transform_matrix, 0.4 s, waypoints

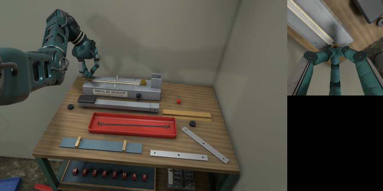R 645 15 91, 2 1 -100, -23 97 0, 0, tips 0 -6 153, 7 4 153, -7 4 153. Base. Camera -88 -205 574, 78 -3 -63, 0 -100 4
matrix: -0.973 -0.229 0.022 0.645 -0.229 0.973 0.008 0.015 -0.023 0.003 -1.000 0.091; gripper: 0.000; thumb: 0.000 -0.006 0.153; index: 0.007 0.004 0.153; middle: -0.007 0.004 0.153
base: 0.000 0.000 0.000

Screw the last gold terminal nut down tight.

matrix: -0.917 -0.399 0.000 0.644 -0.399 0.917 0.005 0.016 -0.002 0.005 -1.000 0.096; thumb: 0.000 0.001 0.150; index: -0.002 -0.001 0.148; middle: 0.002 -0.001 0.148
